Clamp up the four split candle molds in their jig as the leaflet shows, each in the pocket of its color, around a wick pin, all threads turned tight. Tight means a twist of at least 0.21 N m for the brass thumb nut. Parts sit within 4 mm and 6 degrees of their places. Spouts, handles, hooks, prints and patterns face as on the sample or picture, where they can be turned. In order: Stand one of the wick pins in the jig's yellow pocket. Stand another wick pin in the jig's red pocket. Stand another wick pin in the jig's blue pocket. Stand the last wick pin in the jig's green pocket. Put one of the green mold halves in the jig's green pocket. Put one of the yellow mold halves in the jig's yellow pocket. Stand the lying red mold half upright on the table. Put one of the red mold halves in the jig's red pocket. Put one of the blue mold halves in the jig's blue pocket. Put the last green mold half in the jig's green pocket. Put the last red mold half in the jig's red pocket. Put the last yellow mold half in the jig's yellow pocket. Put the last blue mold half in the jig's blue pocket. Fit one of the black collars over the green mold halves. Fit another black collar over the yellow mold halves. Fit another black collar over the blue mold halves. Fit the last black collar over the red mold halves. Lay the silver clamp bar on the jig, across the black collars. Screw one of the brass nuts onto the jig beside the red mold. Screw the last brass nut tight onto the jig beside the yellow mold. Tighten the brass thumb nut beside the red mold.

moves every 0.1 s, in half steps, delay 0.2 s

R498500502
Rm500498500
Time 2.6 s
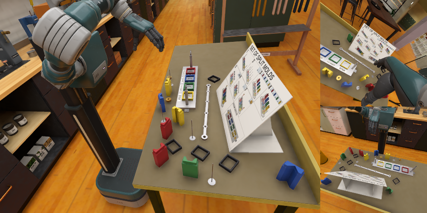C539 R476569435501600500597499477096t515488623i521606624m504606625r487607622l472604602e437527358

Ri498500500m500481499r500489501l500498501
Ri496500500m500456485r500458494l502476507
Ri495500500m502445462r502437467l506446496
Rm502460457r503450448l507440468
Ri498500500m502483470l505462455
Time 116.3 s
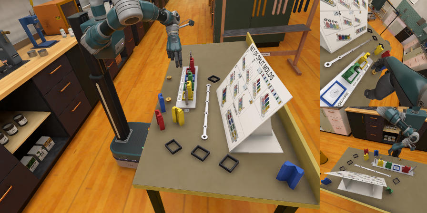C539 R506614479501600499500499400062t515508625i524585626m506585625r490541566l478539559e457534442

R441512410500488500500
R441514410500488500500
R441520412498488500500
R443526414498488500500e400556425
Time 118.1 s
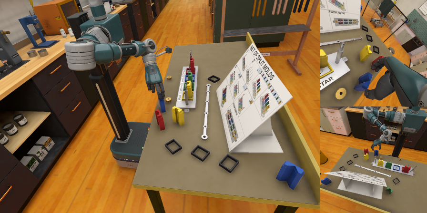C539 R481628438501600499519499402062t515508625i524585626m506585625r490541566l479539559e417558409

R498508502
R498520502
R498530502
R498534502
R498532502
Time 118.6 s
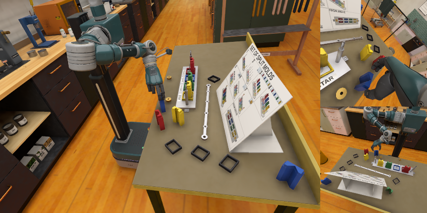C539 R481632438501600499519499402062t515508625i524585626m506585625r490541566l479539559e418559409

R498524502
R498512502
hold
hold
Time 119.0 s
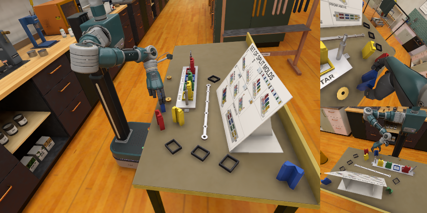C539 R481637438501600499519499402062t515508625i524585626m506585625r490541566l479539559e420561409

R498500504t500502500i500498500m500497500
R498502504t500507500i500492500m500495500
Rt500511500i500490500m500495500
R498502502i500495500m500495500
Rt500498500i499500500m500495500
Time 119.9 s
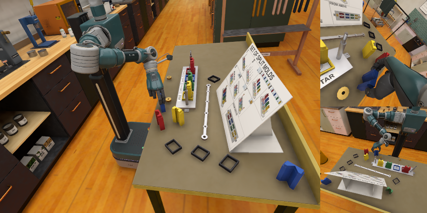C539 R481638438501600499519499402050t515513624i524578625m506578625r490541565l478539559e420561409

R500478502t502528494i499485497m500488497r500500497l501501498
R500464502r500500497l501500498
R498458502l500500498
R498468502t502527494r500500497l500500498
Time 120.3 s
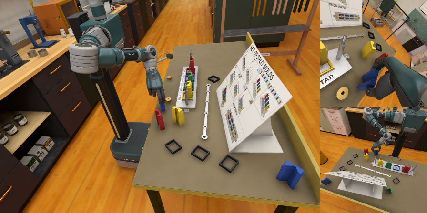C539 R481634438501600499519499402048t515514624i524577625m507578625r490541561l479540555e419560409

hold
Rt502526495i498486498r500501497l500501498
hold
Rt502524496m499489498l500501498
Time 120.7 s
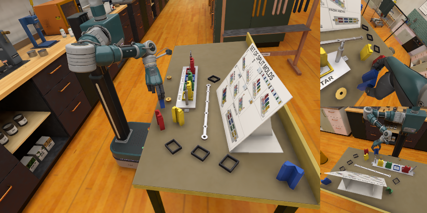C539 R481631438501600499519499402048t515514624i524577625m507578625r490541558l479540553e417559409

R503494510500494500500t501523496i499487498m499490498r499501499
R510488521500484500500t501522496l500501499
R521478539500468500500i499488498r500501499
R533470558500450500500t502522496r500501499
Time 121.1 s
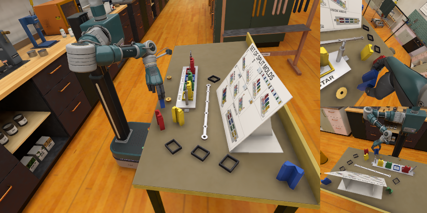C539 R482630440501600499526499403048t514514624i524578626m506578625r490542557l478542551e418559409

R542462575500436498500
R549456587500426498500t502523496e519474511
R551454590502420500500e517472513
R555452592502418500500e517472513
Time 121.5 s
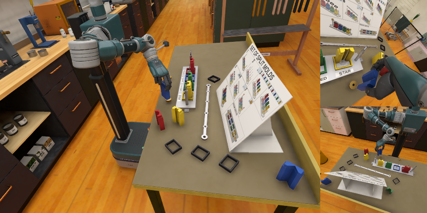C539 R489623453501600499560499420048t515514624i524578626m506578625r490543556l478542551e422555411

R555452592502418500500e517480511
R557452590500418498500e521480512
R561456586502418498500e525484516
R566458581502418498500e529484518
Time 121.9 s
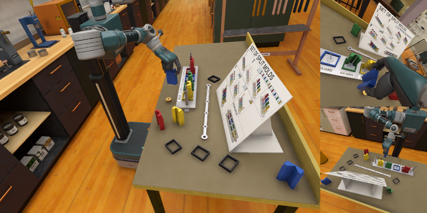C539 R500615471500600499594500465048t515514624i524578626m506578625r490543556l478542551e427550414

R574464573502418500500e538490521
R585472562502418500500e550498524
R590488549502418500500e558514526
R585504542502418498500e562530525
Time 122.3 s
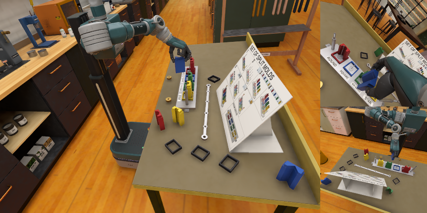C539 R515608485499600499598501521048t515514624i524578626m506578625r490543556l478542551e436547419

R567520537502420498500
R543532535502420498500
R521546533502418500500
R502556532502418500500
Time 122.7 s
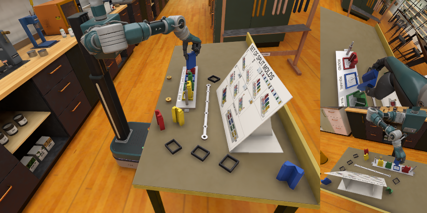C539 R529611493500600499572501570048t515514624i524578626m506578625r490543556l478542551e448555424

R490562529502426500500
R486566523502438498500e532560522
R487560513500458498500e521544516
R490546507500478500500e513528511
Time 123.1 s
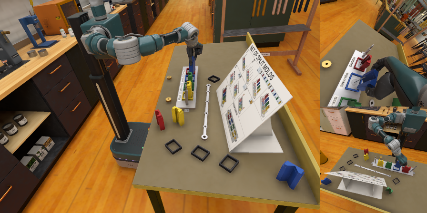C539 R528623499499600500529500596048t515514624i524578626m506578625r490543556l478542551e457569428

R494532504e506518506
R498526502
R498518502
R498510502
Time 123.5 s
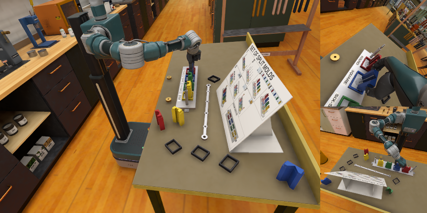C539 R527632499499600500519500598048t515514624i524578626m506578625r490543556l478542551e458573430

hold
R498498502
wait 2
R500498502
R502498502
hold
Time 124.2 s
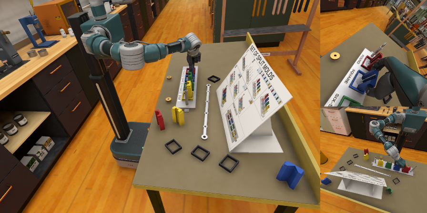C539 R527633499499600500519500598048t515514624i524578626m506578625r490543556l478542551e458574430

hold
R498500502
hold
hold
R498498502
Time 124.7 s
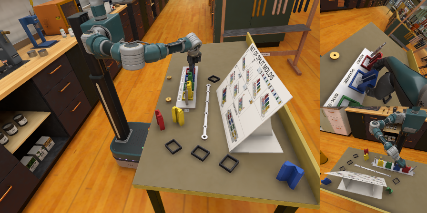C539 R528633499499600500519500598049t514513624i524578625m506578625r490543556l478542551e459574430

hold
R498500502t500512499i500494499m500495499
Rt500499500i500499500m500499500
Ri500501500m500501500
Rt500499500i500502500m500502500
Rt500499500i500503500m500503500
Rt500498500i500503500m500503500
R498500502t500495500i500506500m500505500r500500503l501498502
Rt500497500i500504500r500499504l500499502
